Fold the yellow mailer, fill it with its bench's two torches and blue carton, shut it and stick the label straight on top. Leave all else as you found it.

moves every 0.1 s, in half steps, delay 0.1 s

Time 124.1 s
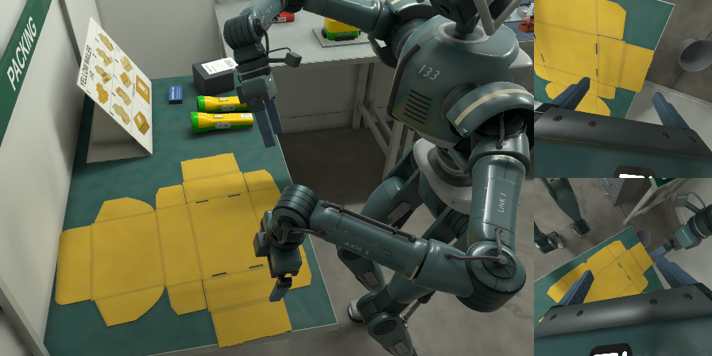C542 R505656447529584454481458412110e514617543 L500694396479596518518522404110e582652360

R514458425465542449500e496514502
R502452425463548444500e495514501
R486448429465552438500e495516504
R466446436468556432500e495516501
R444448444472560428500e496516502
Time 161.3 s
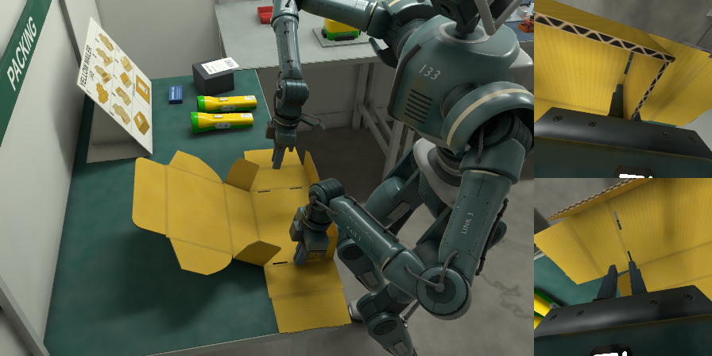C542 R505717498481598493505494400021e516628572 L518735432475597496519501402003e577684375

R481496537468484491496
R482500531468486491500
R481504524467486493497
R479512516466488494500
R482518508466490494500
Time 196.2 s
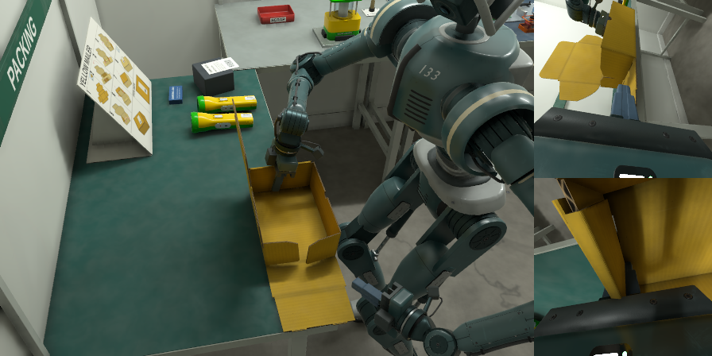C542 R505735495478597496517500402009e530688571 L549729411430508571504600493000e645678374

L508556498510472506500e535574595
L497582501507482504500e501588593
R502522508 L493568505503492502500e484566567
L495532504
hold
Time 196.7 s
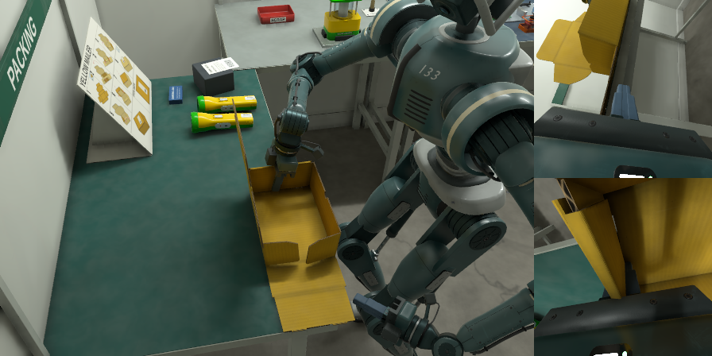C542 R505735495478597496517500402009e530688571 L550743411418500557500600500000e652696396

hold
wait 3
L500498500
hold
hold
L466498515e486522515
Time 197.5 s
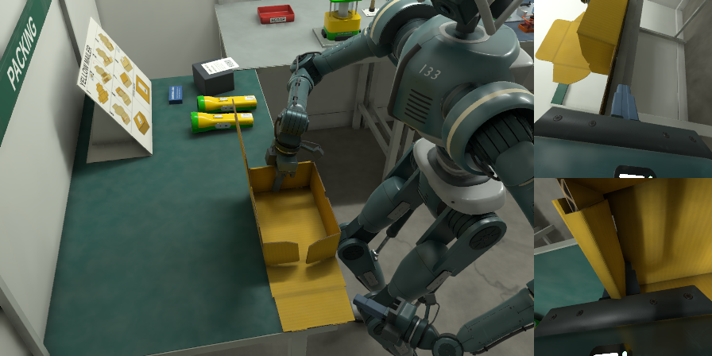C542 R505735495478597496517500402009e530687571 L550744411418500557500600500000e651696397

L437494528e473540531
L442472524e483528525
L468452511
L487434514
L495426520500504500510
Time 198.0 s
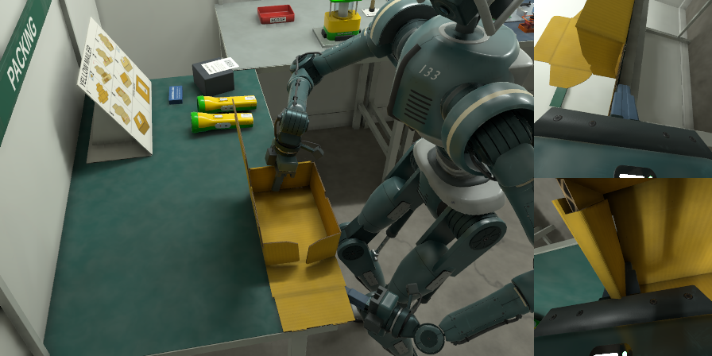C542 R505735495478597496517500402009e530688571 L540738415418500557500600500000e648701400

R502522508503500499500 L493440519500514500500
L490460513500522500523
L490472506502522501500
L491474504502520501520
L490476506502520501500e473490463
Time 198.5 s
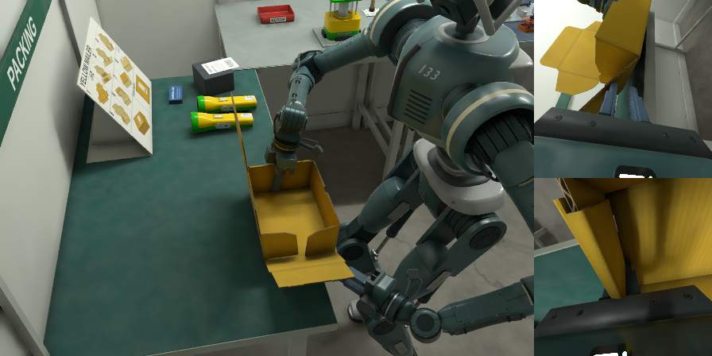C542 R505735495479597489517492402009e532688575 L538725419426501567501600499022e648696392

L488474509502520501519e469490466
L486476513502518501500e468494472
L481474517503518502519e464500474
L475478523502518501500
L472478528502518501520
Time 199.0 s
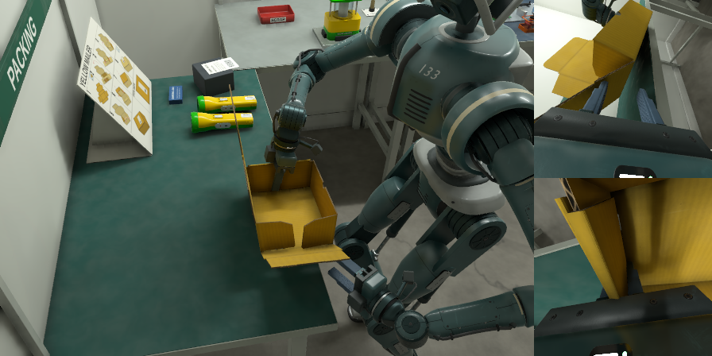C542 R505735495479597486518489402015e533687576 L535720420437501578501600499056e640694383

L473484523500518500500
L473486526500518500519
L473486531498514499500
L474488529498510499500
L483494520
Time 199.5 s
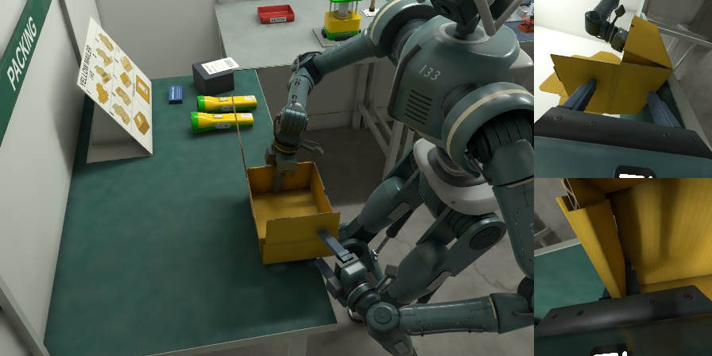C542 R505735495479597492516496401009e531688572 L529715426450500587500600500089e628696379

hold
L498500503500500500500
L497500501
hold
L496502502498500499500
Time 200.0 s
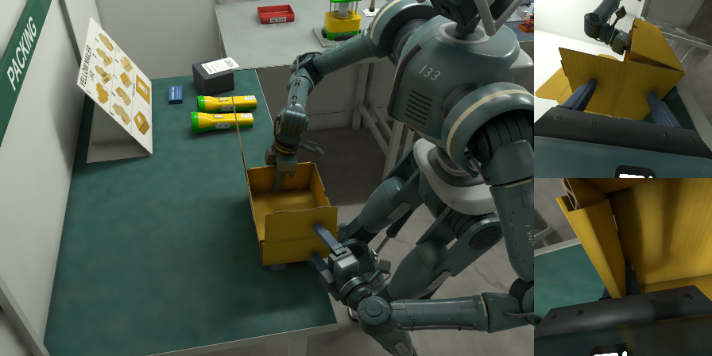C542 R505735495479598494516497401009e531688572 L526714430453500588500600500090e625696379

L491502511484500495500
L483502520469500494497
L482502522462500494500
L485506517460500493496
L486510515460500493500
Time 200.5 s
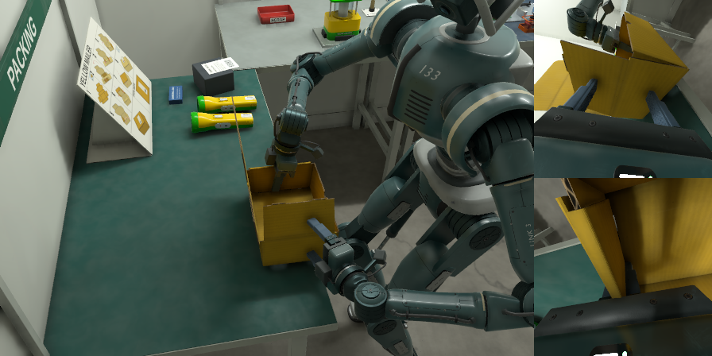C542 R505735495479598494516498401009e531688572 L524714433453517587503598482087e622691373

L485512514460500493495
L486512513460500493500
L487514511459500490492
L488516509459502490500
L487518506462504489491
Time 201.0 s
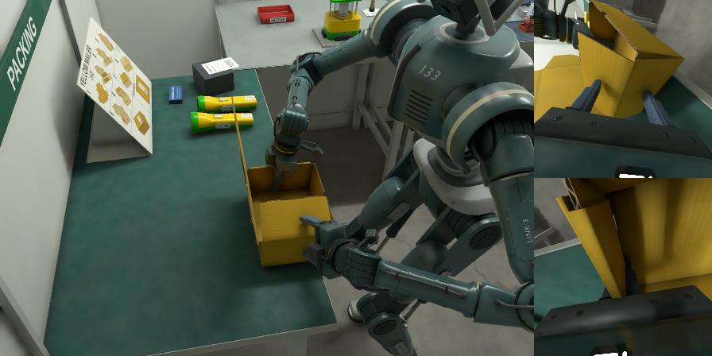C542 R505735495478598496515499401009e530688571 L521716435456550575509585448070e613679364

L486518504462504489500
L488520505460502488490
L487520502460502488490
L488518500462502489490
L490520497460502488490
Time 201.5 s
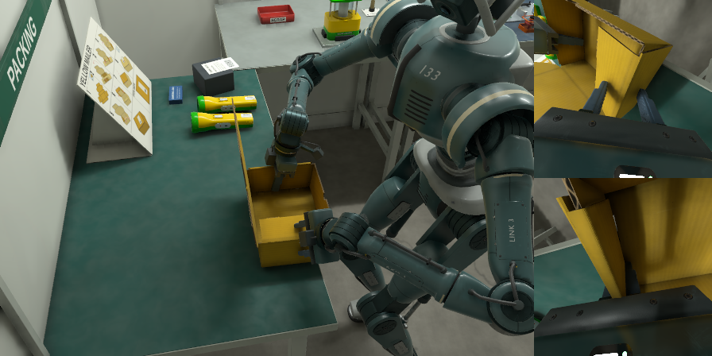C542 R505735495478598497515500401009e530688571 L518720436463576553514561422052e601680365

L493518496460502488490
L497518494460502488490
L497518494464502491500
L496528495470502492497
L495538497476500493500
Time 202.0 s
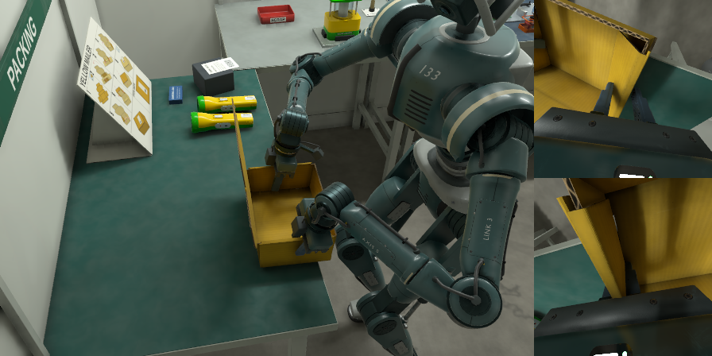C542 R505735495478598498514501401009e530688570 L517723434472593524517530406033e587684370

L494544499478500494500
L494542499480500495491
L498530496484500495500
L499516497490500497488
L501514494491500495500
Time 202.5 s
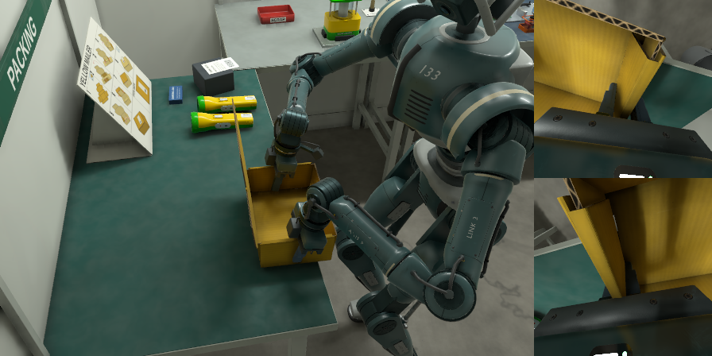C542 R505735495478598497515501401009e530688570 L516731434475597507517511402023e580688375

L501512491491500495490
L502504489496498495491
L503496488498498496492
L503494488493498496493
L499496486486498496493
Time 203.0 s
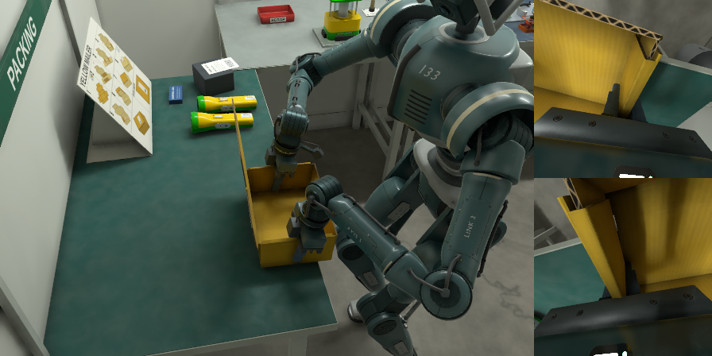C542 R505735495478598497515500401009e530688571 L516731433476597503516507402013e579687376

L498498487490496497494
L497498489497496498495
L497500489501496498495
L497502489501496498495
R504524509502496501508 L497502489501496498508
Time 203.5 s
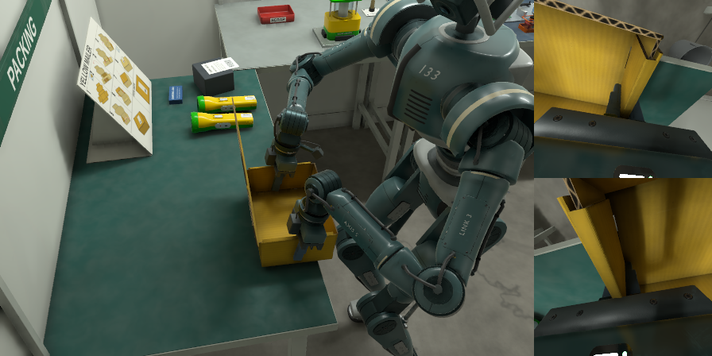C542 R505735495478598496516500401009e530688571 L516730432477597496516500401009e577687377

L497510489
R504526509 L497518489e505498496
R504528509 L499526490e506500497
L499534490499496497508
R504530509498496499508 L502540489
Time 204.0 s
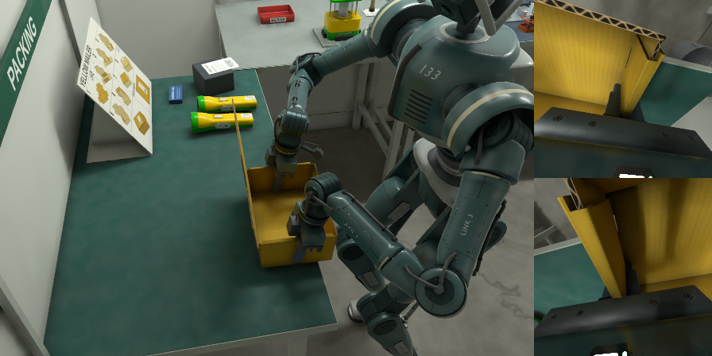C542 R505735495478597497516501401009e530688570 L516731432476597497516501401010e577687377

R504530509 L502536489
R504530509 L502530489
hold
hold
R504530509500496500510 L501526491497498498490
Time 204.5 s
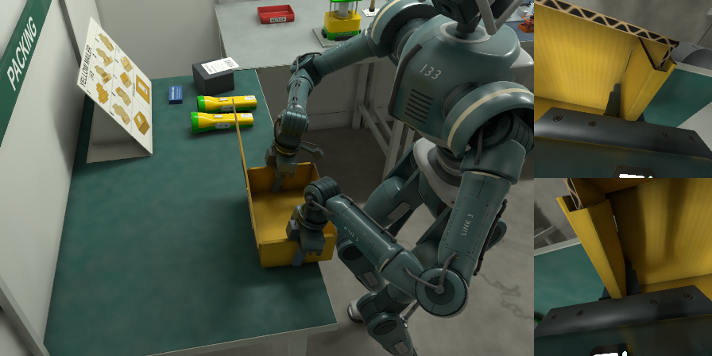C542 R505735495478597497516500401010e530688570 L516734432477597497517501401010e578688377

R504532509504496500500 L502528489492498498510
R501532510511496502500 L502530489486498496500
R499534509514496504500 L501532491484498495500
R499536506513498505500 L500534496486500496500
R500538504510498503500 L499536497489500498500
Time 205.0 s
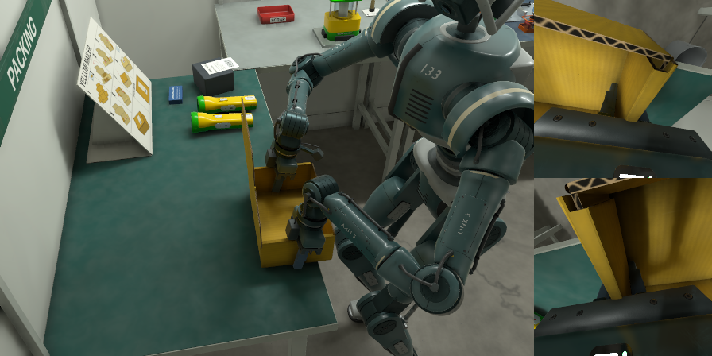C542 R505736496478597503517506402020e529688568 L516735431479597490517494402020e576688379

R502542501 L498538499
R502544501 L498540499
R502546501 L498542499
hold
L498542499
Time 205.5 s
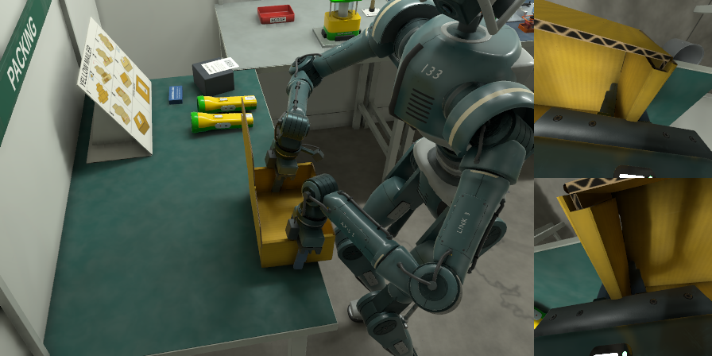C542 R505736496477597504518509402020e529688568 L516735431479597489516492402021e575688379

hold
hold
R499546502 L498544499
R499548502 L498546499
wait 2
R501538503499502502495 L496524500497498501511
R501528503493504500490 L495502501499498502523
R500518507492506502500 L491480499499498502500
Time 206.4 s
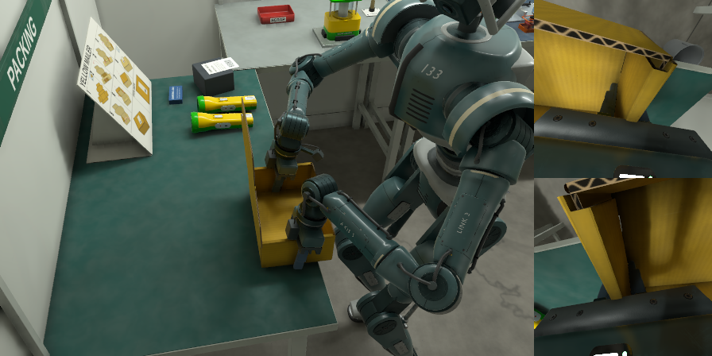C542 R505736496478598503518507402016e529688568 L517735431480597489516492402023e575688379

R500510512494508503496 L489460498501500503524
R500506512 L492446502502502504500
R500502507498500503495 L495446501505502503518
R501498503 L495448501506502501500
R502496501 L495448501504502500516
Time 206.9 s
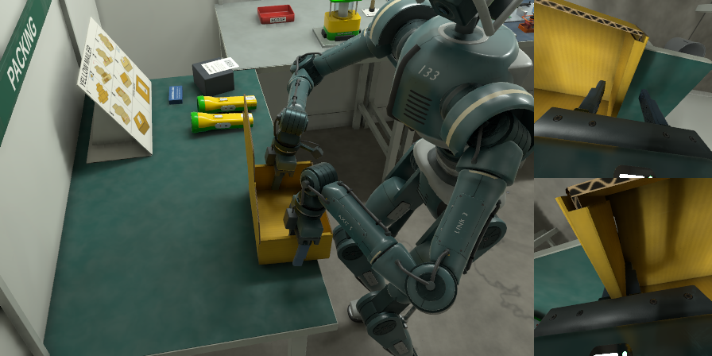C542 R505735497478597497514500401009e531688572 L515724431478597492515495401065e573686378

R503496499 L496448502504502500500e485476494
R498498496 L495450497507502500500
R476500493 L491458472516510500497
R455502490500498500500 L486466448524518502486
R443500487 L485468434529522503500
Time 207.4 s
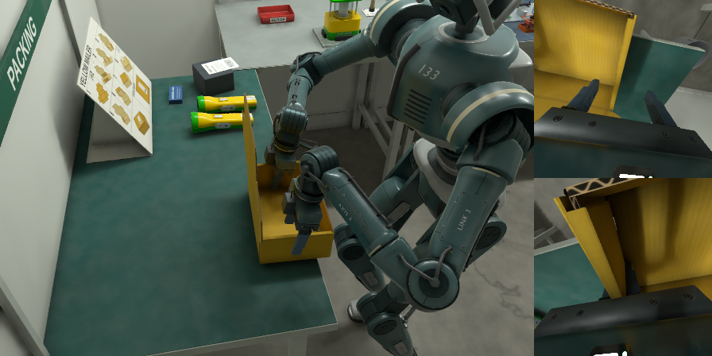C542 R504734497478597497514500401009e530688572 L513712431478598498513501401081e572680374

R440500488498498499500 L485468434531524502486
R442500489498498499500e482484483 L481466438530524504500
R442502489497496501500 L476468442528524507487
R442500489 L468470447526526511500
R443500490 L463472453522528513487
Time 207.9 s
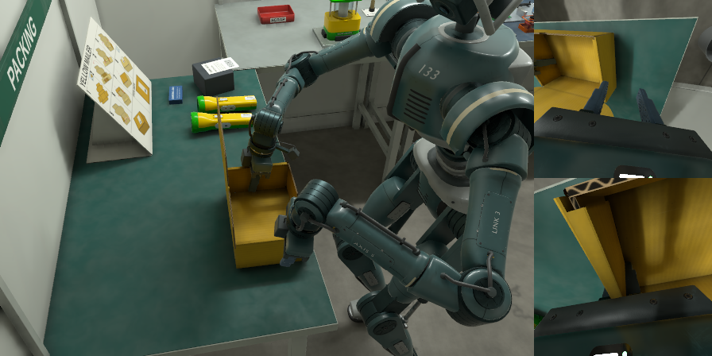C542 R489734494479598497516501401009e526684566 L509702414478593528492527404051e586672364

R466500492 L455476462519528516500
L451478469518528517486
L450480475517528519500
L447480476516528521486
L446480478515528522500
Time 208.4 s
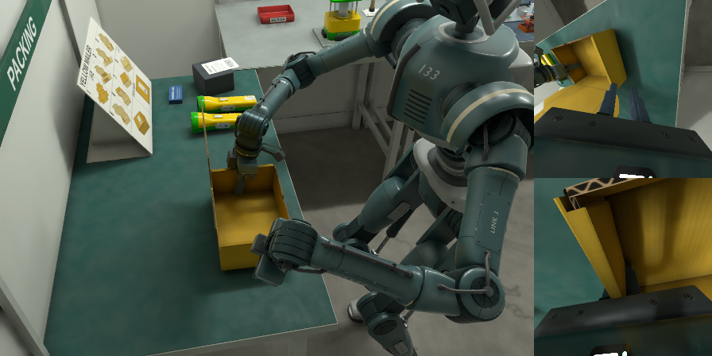C542 R480734492478598496517500401009e524683562 L498695403477583552465542417022e581672366

L446480478515528522487
L446482478515526522500
L450482478514524520500
L469490486509516512500
R500500500
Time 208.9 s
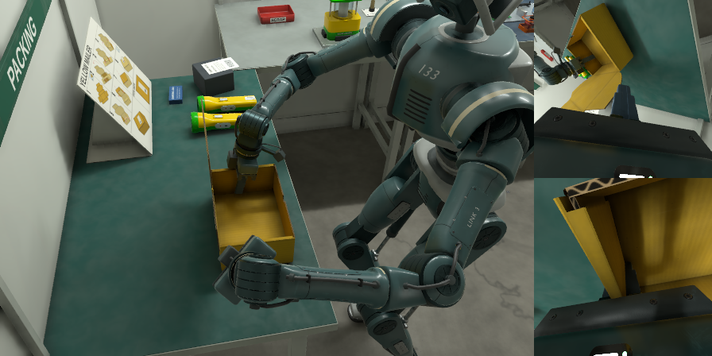C542 R480734492478597496517500401009e524683562 L483689396478568570435543437000e567670373

R500500500
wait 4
R501498498
hold
hold
hold
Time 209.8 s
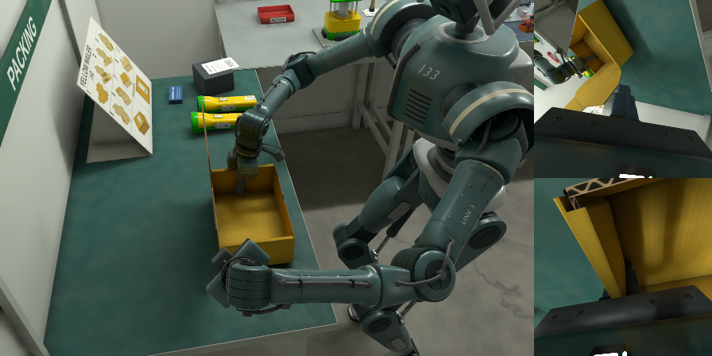C542 R480734492478598496517500401009e524683562 L481689396478567571433543440000e565669374

B500498500
B500493500
L502500501 B500486500
R501500503 B500479500
B500473501
B499469501
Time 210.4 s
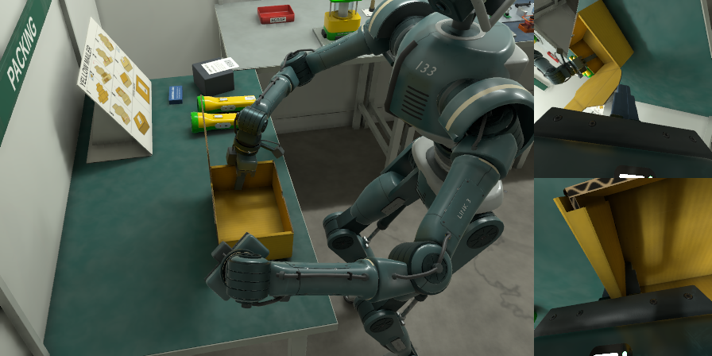C542 R479734497478597496517500401009e523683567 L481689401478567571433543440000e564670379

B499467501
L500500500 B500466500
B500467500
B500470500
B500475501
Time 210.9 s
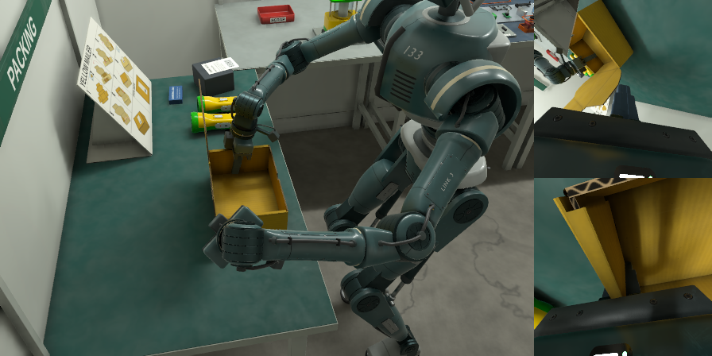C542 R477734512478597496517500402009e520683584 L478689416478567571433543439000e561670396

B500481501
B500488500
hold
hold
hold
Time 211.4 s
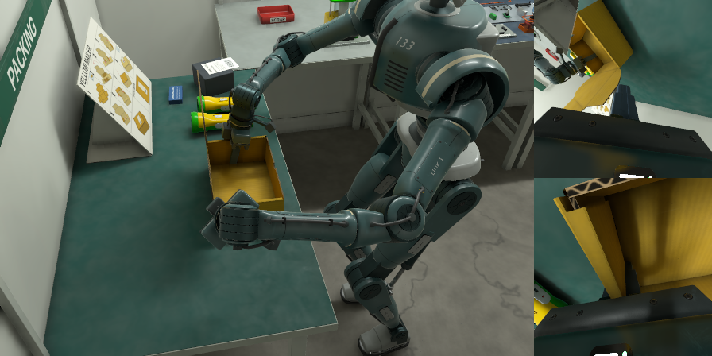C542 R475734523478598496518500402009e518683593 L476689427478567571433542439000e560670405

hold
hold
R500502500500500500510
R500504500500500500513
R500506500
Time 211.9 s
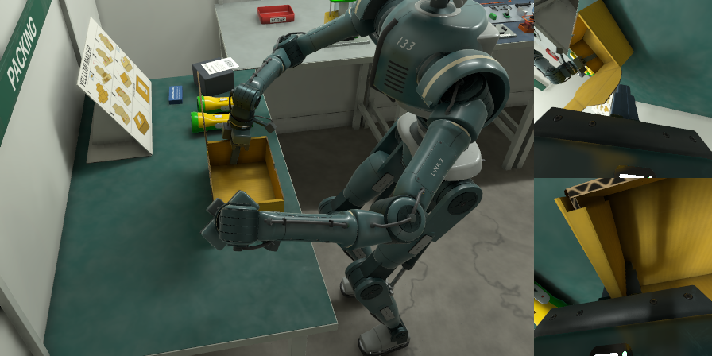C542 R475734523478597496517500402015e518683593 L476689426478567571433543439000e560670404

R502498501
R511464502
R516426505500500500505
R518406508
R515410518500500500512
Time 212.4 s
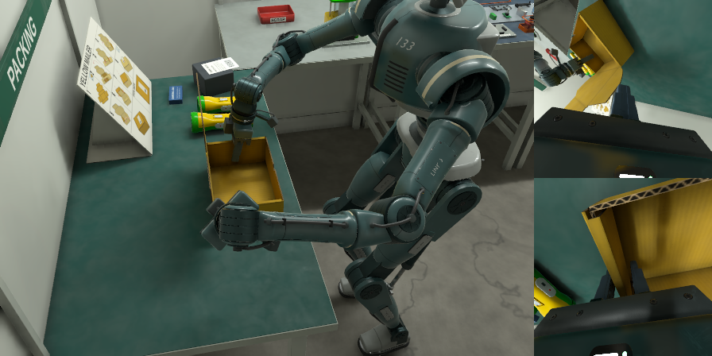C542 R477727523478597496517500402027e517681594 L476689426478567571433543439000e560670404

R503434539
R489460558500500500515
R479486571
R474500577500500500515e520484560
R473508579e523484560
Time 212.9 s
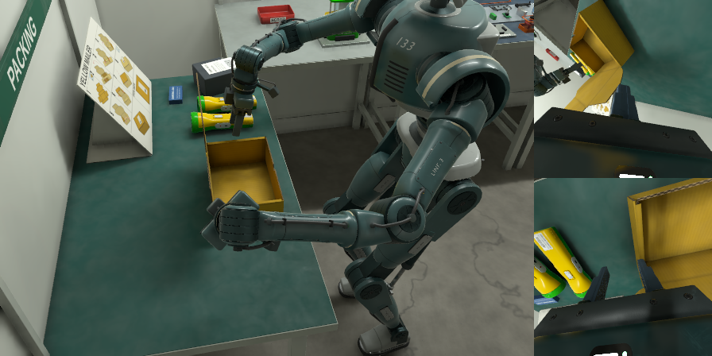C542 R476712534478597496517500402051e518675604 L476689426478567571433543439000e560670404

R473510579501500503515
R470510580
R468508583499500502505
R467508588
R471510585
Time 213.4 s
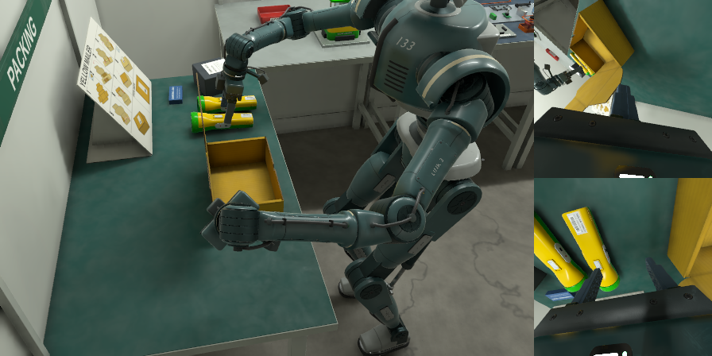C542 R468714556477597496517500402076e525672618 L476689426478567571433543439000e560669404

R479506555
R492502521502500501500
hold
hold
hold
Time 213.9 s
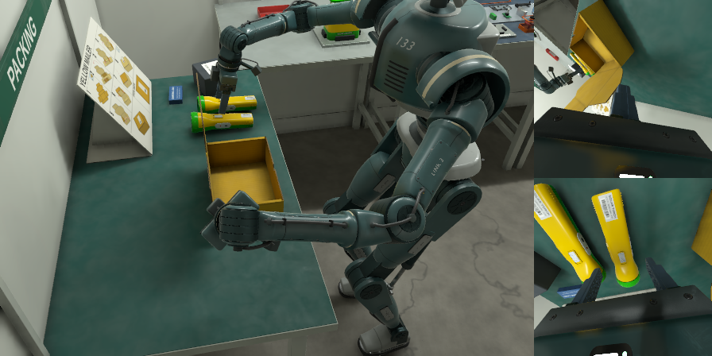C542 R464716568476597496518500402076e528670624 L476689426478567571433543439000e560669404

hold
R499500497
hold
hold
hold
R500528500
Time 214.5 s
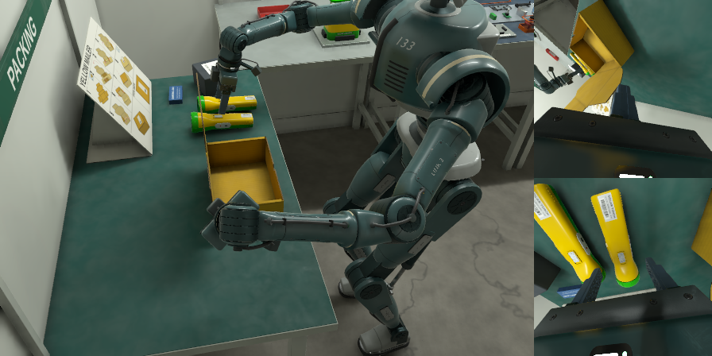C542 R464716567476597496517500402076e528670624 L476689426478567571433543439000e560669404

R499554502500498500500
R501564503
R499558502
R500554500
R500550500
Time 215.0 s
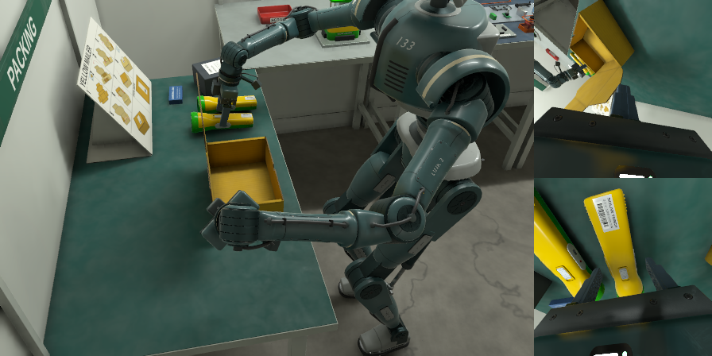C542 R464729568476597496518500402076e530674623 L476689426478567571433542439000e560669404

R500532500
hold
hold
R500498500500500500460
R500498500500500500460
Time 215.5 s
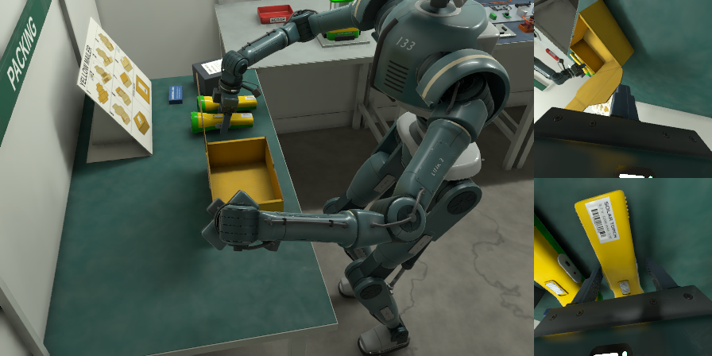C542 R464735568476597496518500402076e531677622 L476689426478567571433543439000e560669404

R500500500500500500460
R500500500500500500460
R500500500500500500460
R500500500500500500460
R500494500500500500490
